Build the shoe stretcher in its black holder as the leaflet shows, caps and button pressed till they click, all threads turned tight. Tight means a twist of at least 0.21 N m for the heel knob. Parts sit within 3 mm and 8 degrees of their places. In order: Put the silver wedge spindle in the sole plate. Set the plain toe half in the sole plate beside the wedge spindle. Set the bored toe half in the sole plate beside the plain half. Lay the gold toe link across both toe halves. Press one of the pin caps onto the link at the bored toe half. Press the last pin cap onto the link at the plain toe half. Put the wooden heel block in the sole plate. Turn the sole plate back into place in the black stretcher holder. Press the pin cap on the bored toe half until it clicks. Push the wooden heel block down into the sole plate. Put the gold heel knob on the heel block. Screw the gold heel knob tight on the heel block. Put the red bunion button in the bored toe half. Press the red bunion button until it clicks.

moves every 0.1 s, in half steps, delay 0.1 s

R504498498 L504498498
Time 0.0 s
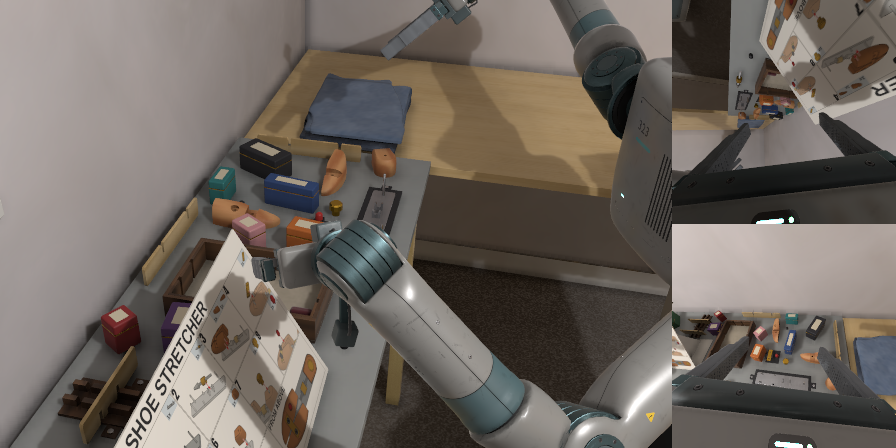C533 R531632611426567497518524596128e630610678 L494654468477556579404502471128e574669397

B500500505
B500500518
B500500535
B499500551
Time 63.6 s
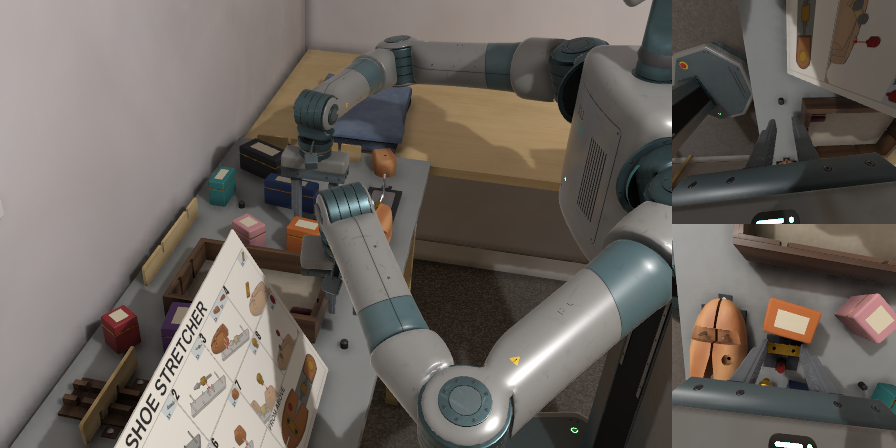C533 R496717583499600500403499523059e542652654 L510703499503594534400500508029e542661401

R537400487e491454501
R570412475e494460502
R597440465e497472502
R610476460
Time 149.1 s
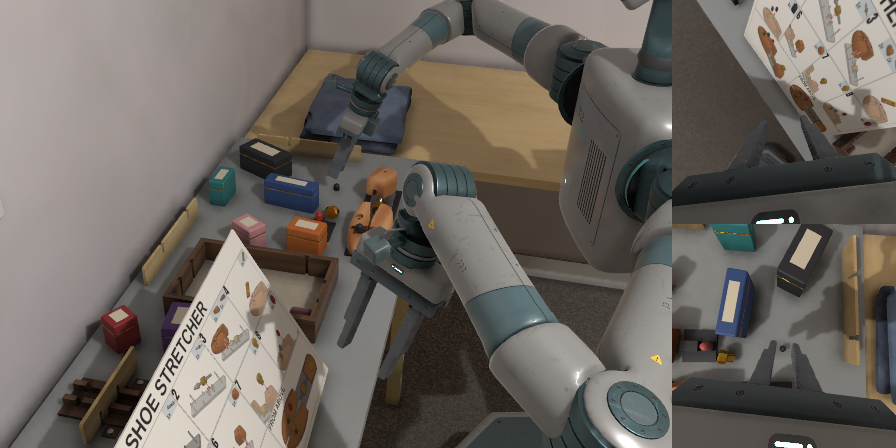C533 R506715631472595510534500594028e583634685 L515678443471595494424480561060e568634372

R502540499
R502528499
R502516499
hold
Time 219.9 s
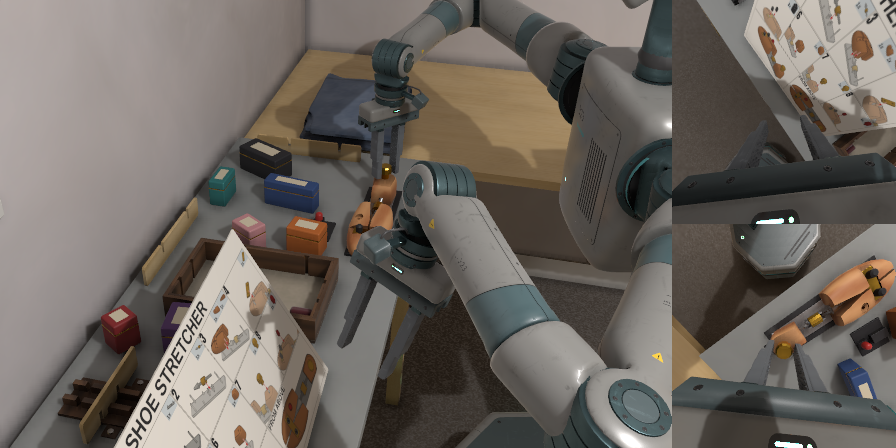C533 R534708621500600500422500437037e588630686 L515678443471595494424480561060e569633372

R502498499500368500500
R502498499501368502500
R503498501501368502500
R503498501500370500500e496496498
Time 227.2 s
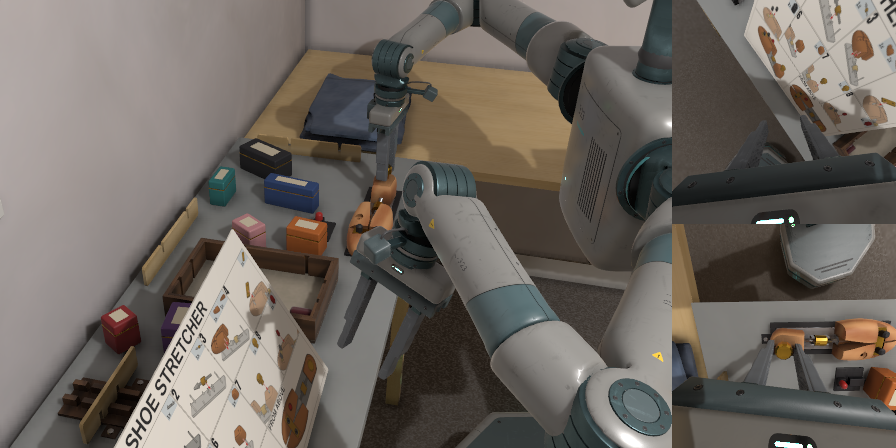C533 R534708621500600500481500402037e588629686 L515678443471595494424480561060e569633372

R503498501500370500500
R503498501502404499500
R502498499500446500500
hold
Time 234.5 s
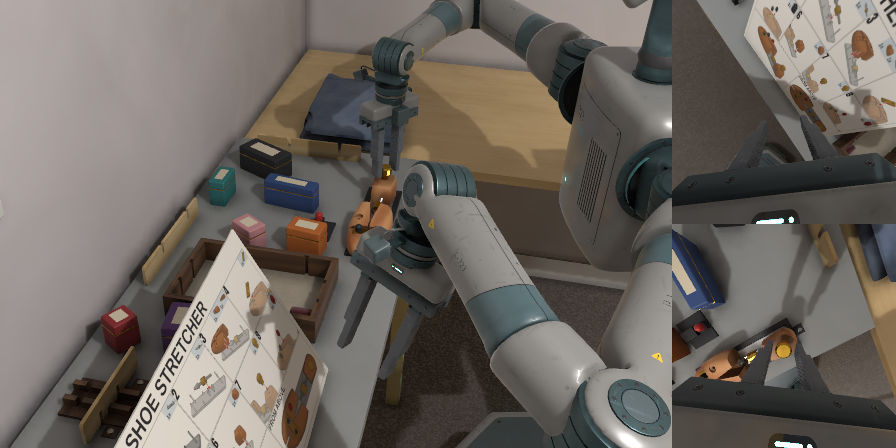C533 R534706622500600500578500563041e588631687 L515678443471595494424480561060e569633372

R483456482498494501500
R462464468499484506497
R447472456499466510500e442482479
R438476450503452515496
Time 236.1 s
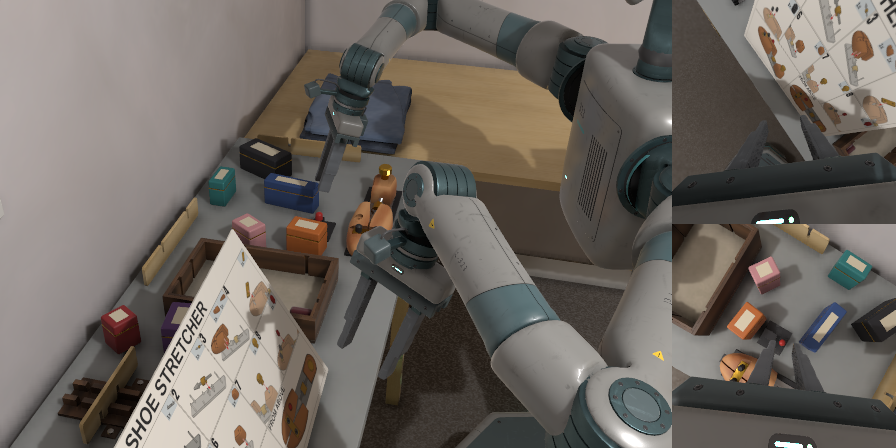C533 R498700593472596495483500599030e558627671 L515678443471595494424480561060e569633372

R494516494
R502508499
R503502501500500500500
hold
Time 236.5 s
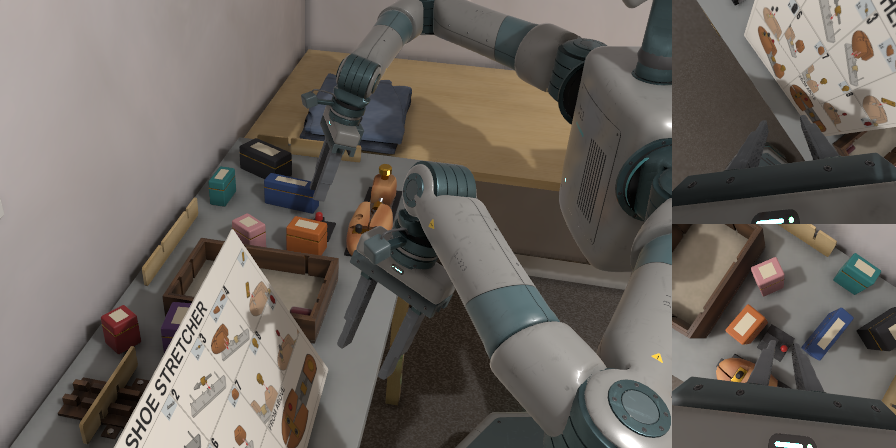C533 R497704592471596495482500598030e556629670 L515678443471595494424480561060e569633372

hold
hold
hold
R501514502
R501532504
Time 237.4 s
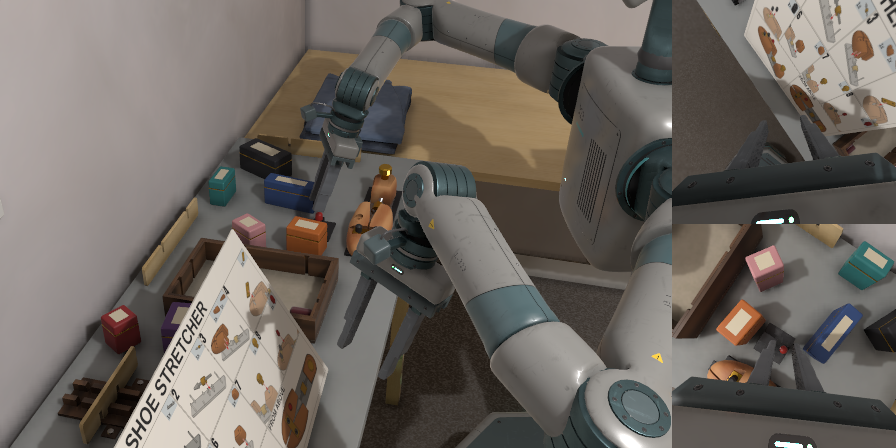C533 R496713592471596494481500598030e556633670 L515678443471595494424480561060e569633372

R503528501
R501520502
hold
hold
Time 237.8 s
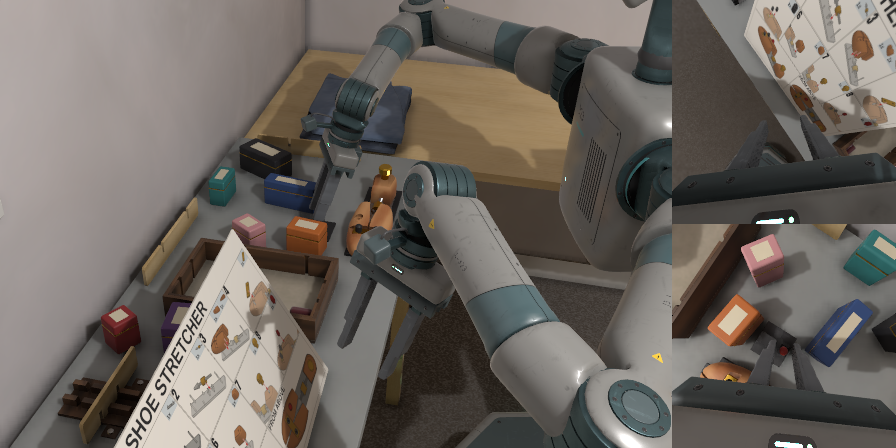C533 R496717592471596494481500598030e556635670 L515678443471595494424480561060e569633372

hold
hold
R502498499500500500469
hold
hold
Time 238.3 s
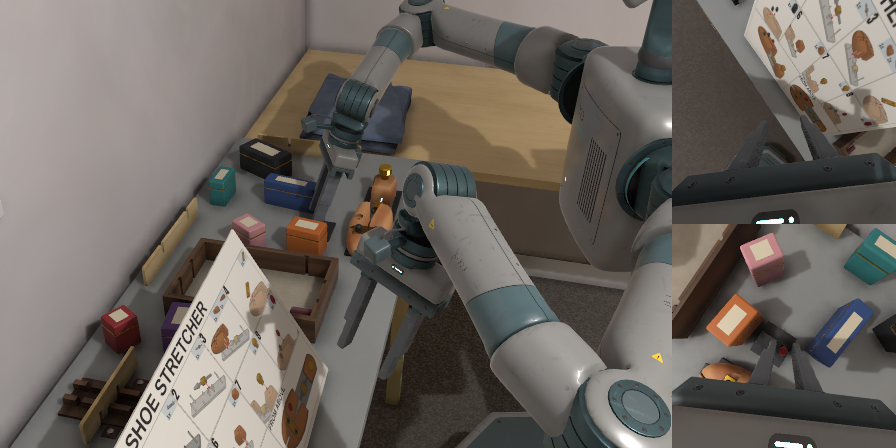C533 R496717592471596494481500598015e556636670 L515678443471595494424480561060e569633372

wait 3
R503472501
R504444499e498468501
R511410495500498500500
R523396492500492500500
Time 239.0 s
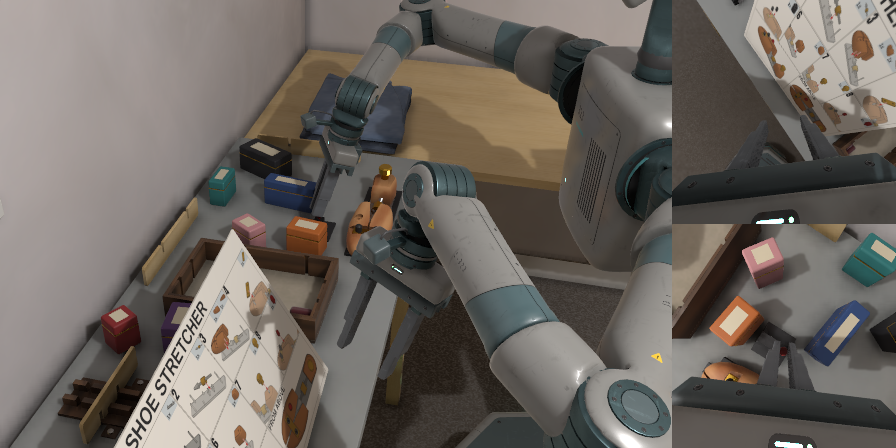C533 R496713592471596494481500598014e556634670 L515678443471595494424480561060e569633372

R539406483502474499500
R554430476502454496500
R565462471502440496500
R568484469501434497500
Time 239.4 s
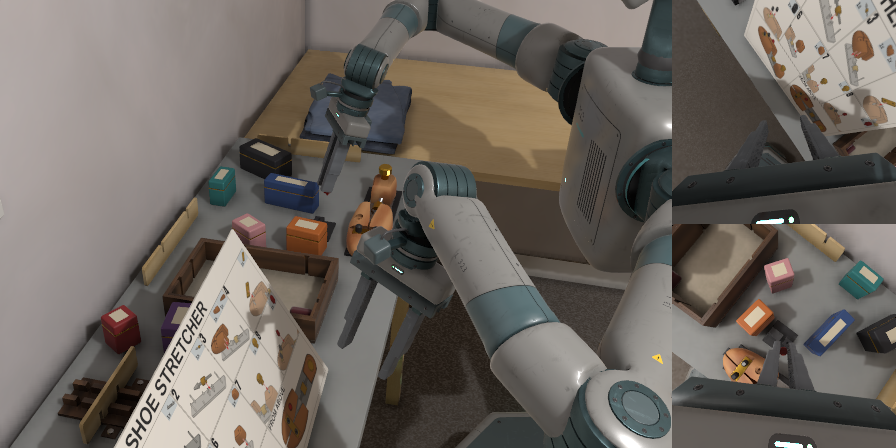C533 R502698590472596491469500595014e558626672 L515678443471595494424480561060e569634372

R566502470498436501500e523498513
R560514471498444501500e516506513
R549530477498458501500e511514509
R540540480498472501500e503524505
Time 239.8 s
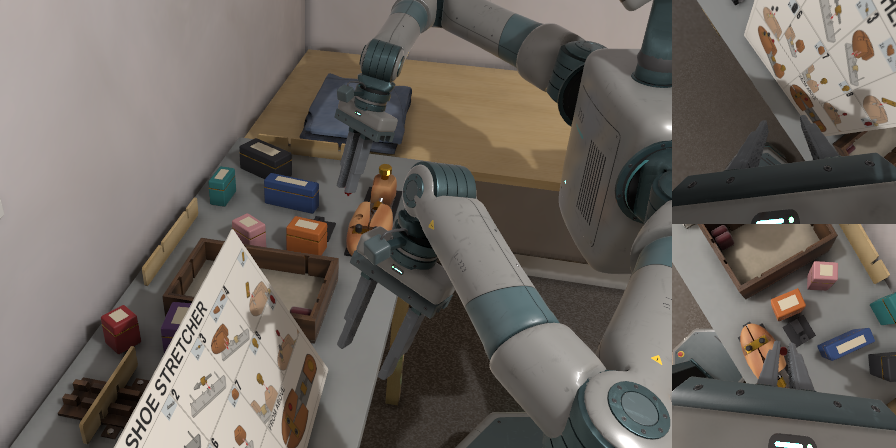C533 R514697584478596481434499575014e563627675 L515678443471595494424480561060e569633372

R527546489e503524501
R514536496
R506522498500498500500
R502506499
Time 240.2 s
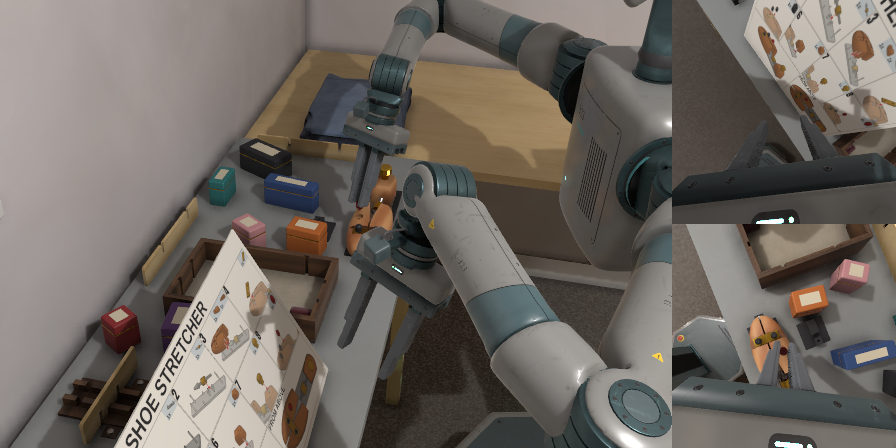C533 R518704582480596479427499568014e563630675 L515679443471595494424480561060e569634372

hold
hold
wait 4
R501502502
R498506501
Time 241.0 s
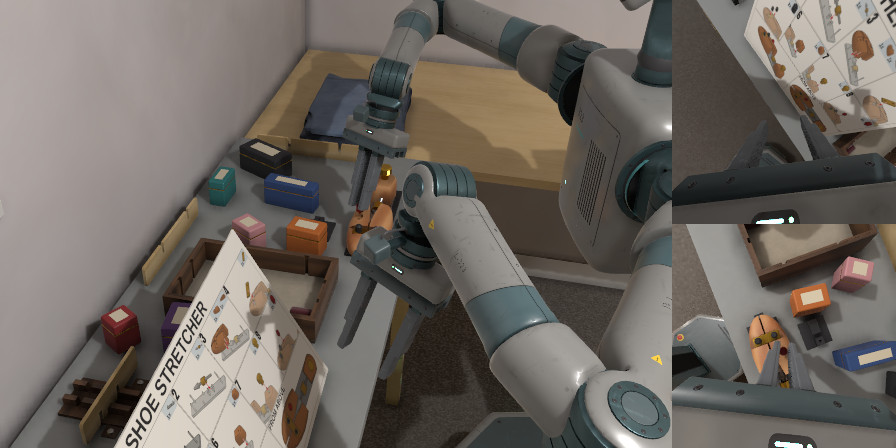C533 R518705582480596479427500568014e563630675 L515678443471595494424480561060e569634372

R498508501
R500510500
R500512500
R502512499
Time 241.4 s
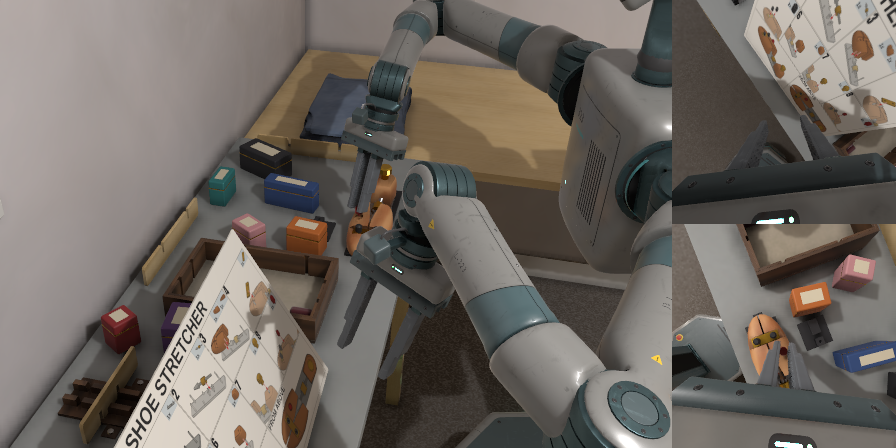C533 R517707582480596479427500568014e563631675 L515678443471595494424480561060e569634372

R502512499
R503512501
R503512501
R503512501
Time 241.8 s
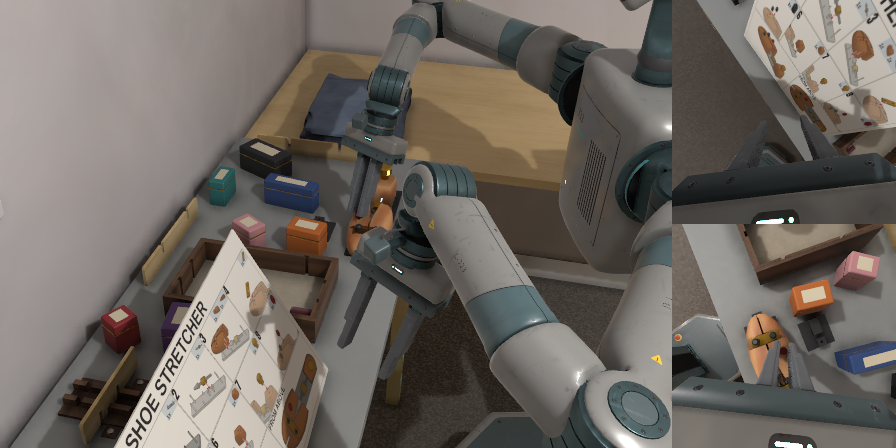C533 R517709582480596479427500568014e563632674 L515678443471595494424480561060e569634372

R502510499
hold
R503498501
hold
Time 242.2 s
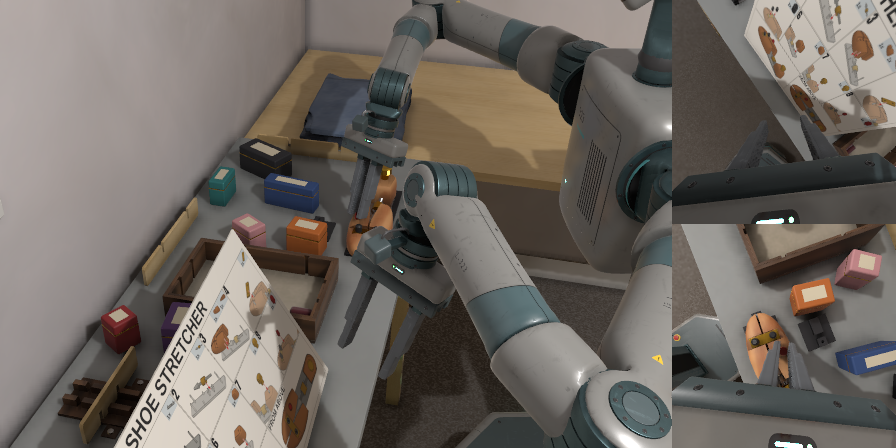C533 R517710582479596479427499568014e563633674 L515678443470595494424480561060e569634372

hold
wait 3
R502498499500500500510
R502498499499500498506
hold
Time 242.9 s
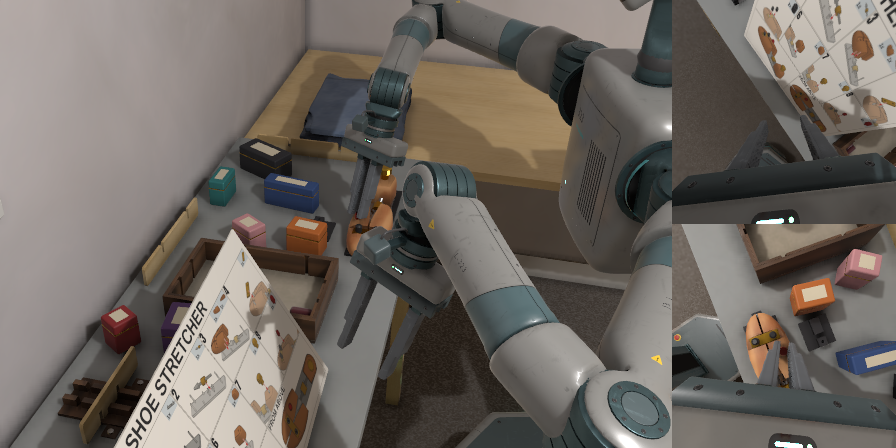C533 R518710582480596479427500568014e563633675 L515678443471595494424480561060e569634372

hold
hold
hold
R501494502
R501486502
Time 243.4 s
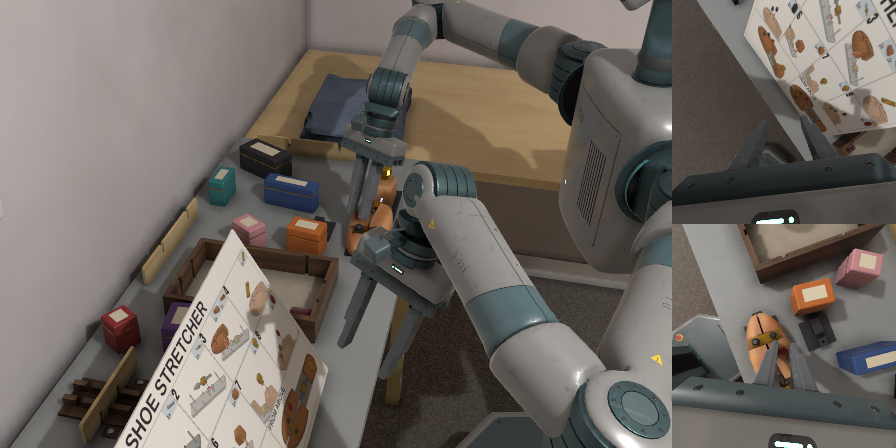C533 R518710582481596478427501568020e563633675 L515678443471595494424480561060e569634372

R501480502502500499500
R503480501508500494500
R503486501515500487500
R504492502523500480500
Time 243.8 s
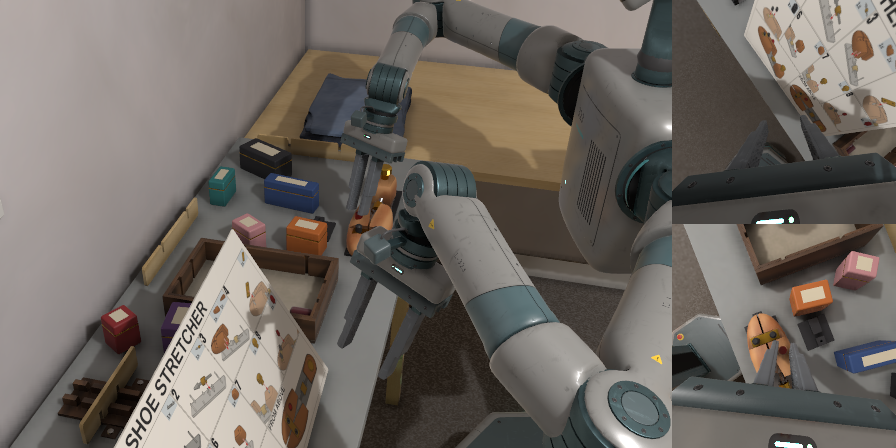C533 R518707583482596481427500568020e560631673 L515678443471595494424480561060e569634372

R506496506525500476500
R509496506527500475500
R509496506524500479500
hold
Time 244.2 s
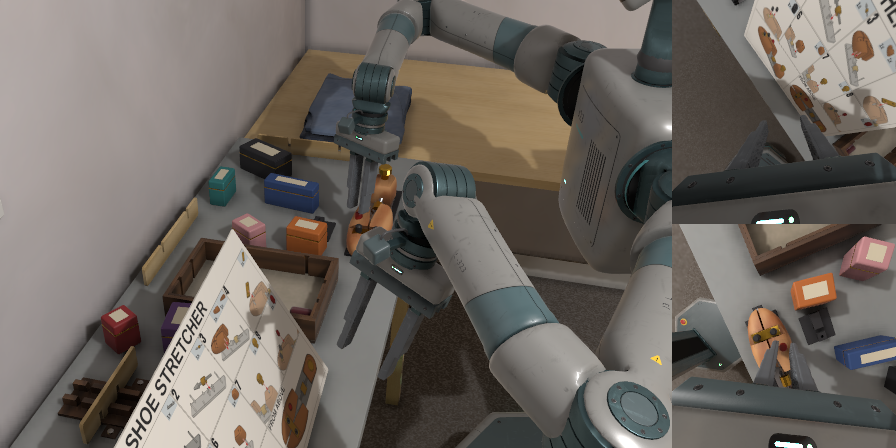C533 R518707583494600493427501568020e552628667 L515679443471595494424480561060e568634372

R504498502508500494500
hold
R503500501500500500479
hold
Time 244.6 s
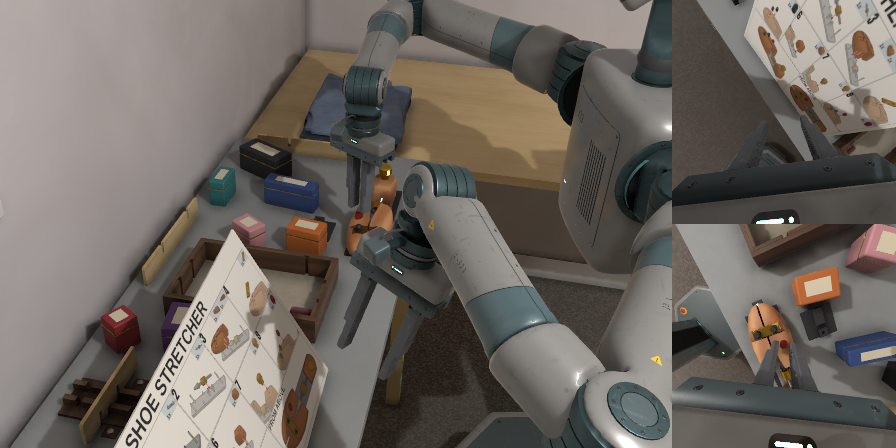C533 R519707584500600500427500568020e547627663 L515678443471595494424480561060e569634372

hold
R500500500
R501502502
R503506501
R503510501
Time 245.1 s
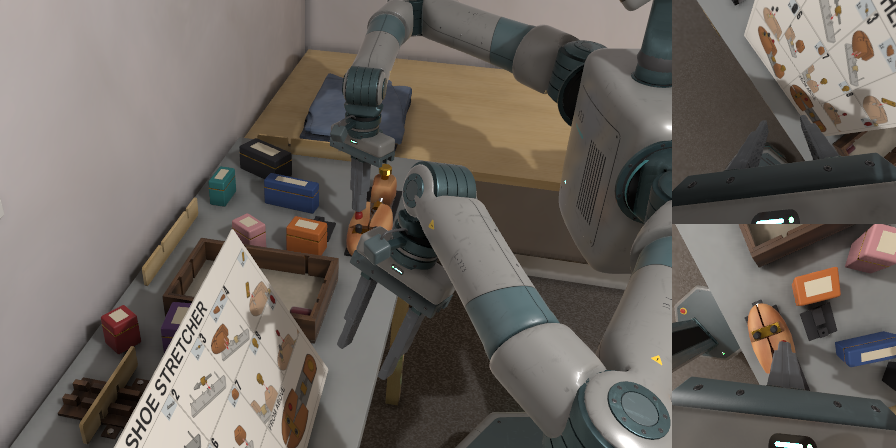C533 R518707584500600500427500568000e547627663 L515678443471595494424480561060e569634372

R502514499
R500516500
R500516500
R503518501
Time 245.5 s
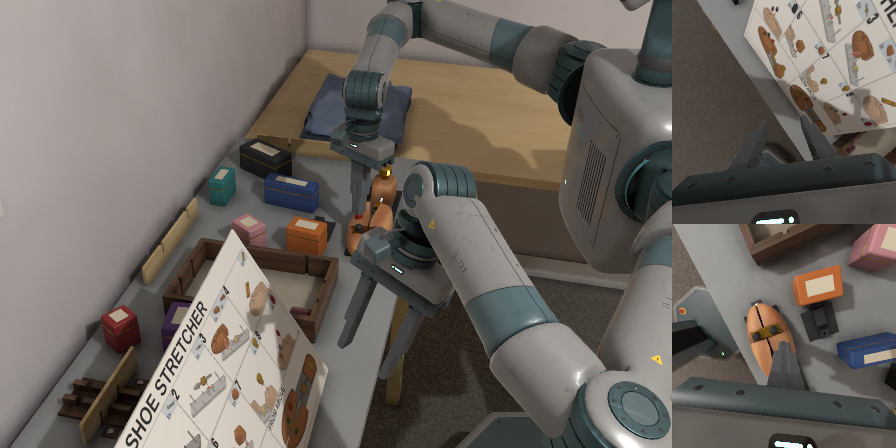C533 R518709583500600500427500568000e547628663 L515678443471595494424480561060e569634372

R503522501
R503522501
hold
hold
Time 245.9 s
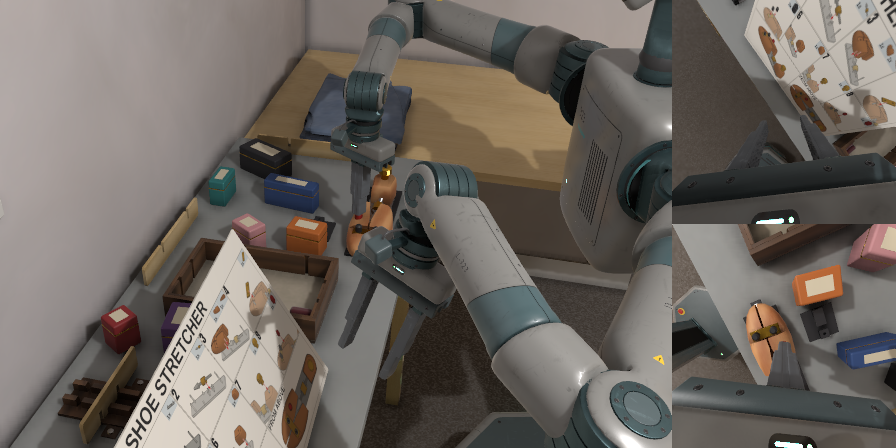C533 R518709584499600500427499568000e547629663 L515678443470595494424480561060e568634372

hold
R503522501
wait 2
R503498501e499492498
R503472501499500498540
R503440501500500500540
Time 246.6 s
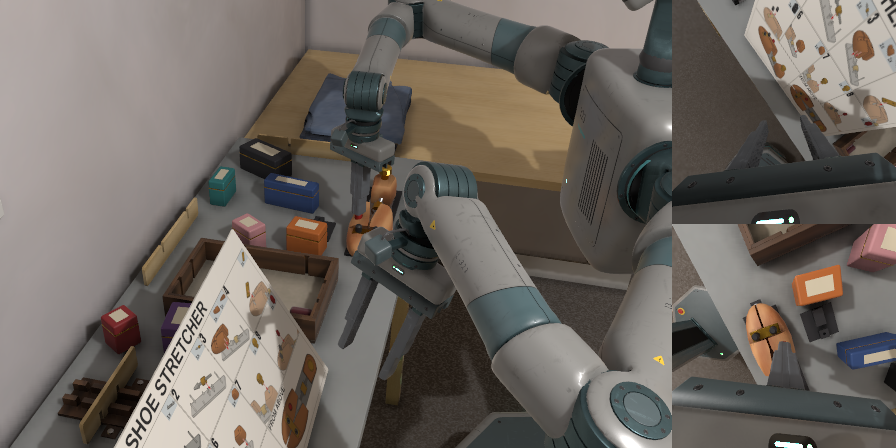C533 R519709584500600500427500568000e547628662 L515679443470595494424480561060e568634372

R503414501500500500540
R504412499500500500540
R504424499500500500540
R503444501
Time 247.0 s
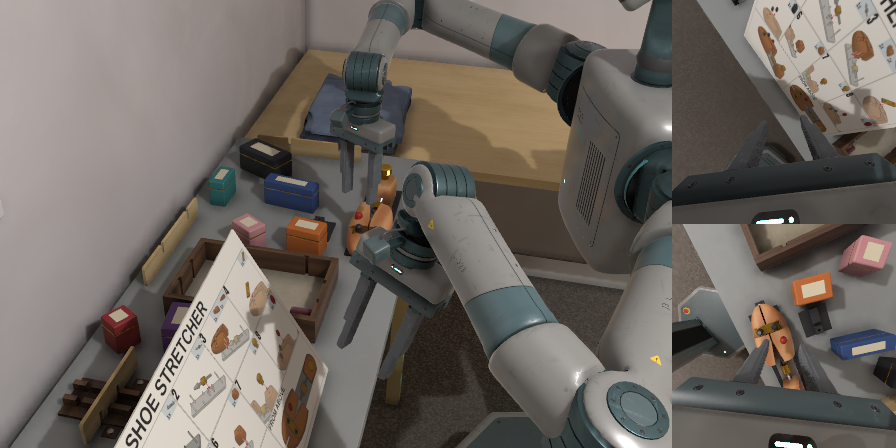C533 R518698583500600500427500568067e548622663 L515678443471595494424480561060e569634372

R501460502
R501478502
hold
hold
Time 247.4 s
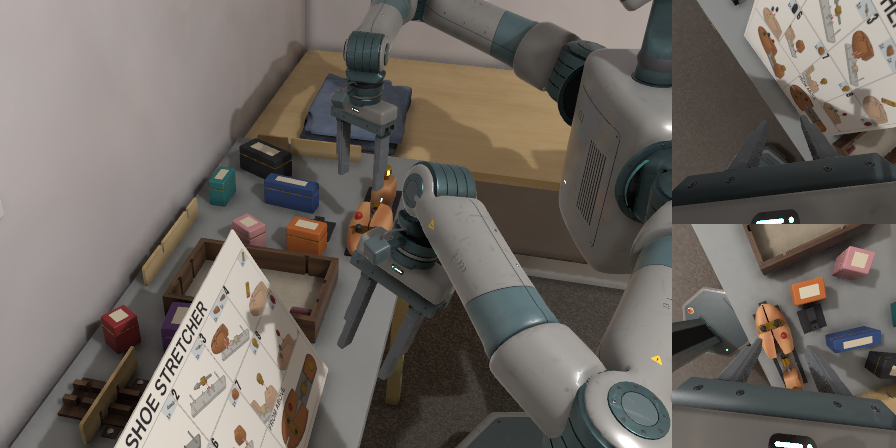C533 R518689584500600500427500568080e549618663 L515678443471595494424480561060e569634372

hold
hold
hold
hold
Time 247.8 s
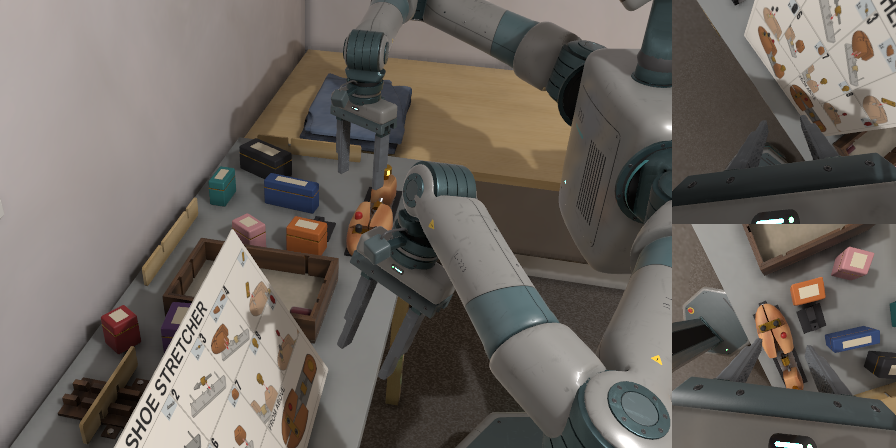C533 R518689584500600500427500568080e549618663 L515678443471595494424480561060e569634372

hold
hold
hold
R503498501
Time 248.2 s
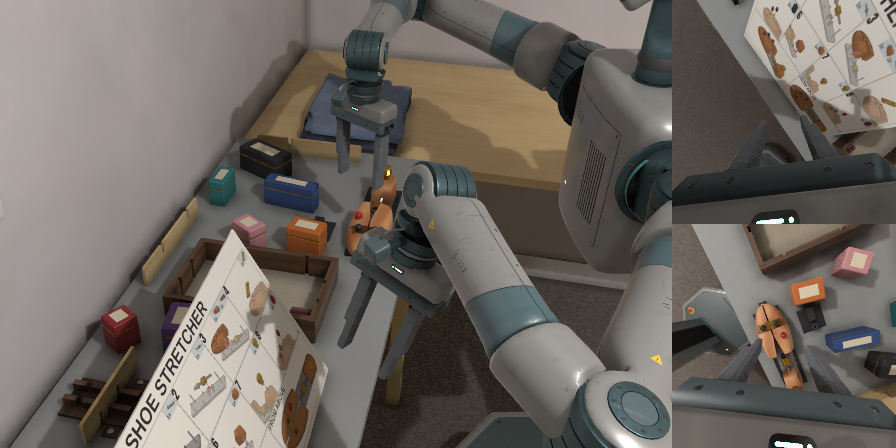C533 R518689584500600500427500568080e549618663 L515678443471595494424480561060e569634372

done
